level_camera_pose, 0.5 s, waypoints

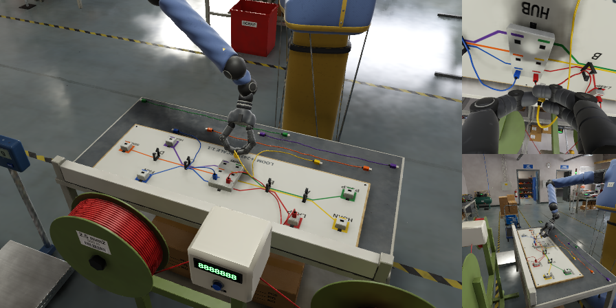R 15 1036 1233, -18 78 -60, 97 3 -24, 0, tips 0 -13 160, 15 -2 156, -15 17 163. Base. Camera 1184, 0 64 76, 100 0 0
R504759558482578440597503476000t500500500i500500500m500500500 B500500500

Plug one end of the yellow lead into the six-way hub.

R500770555482576438597503475000t500519487i500492495m500475484 B500500499
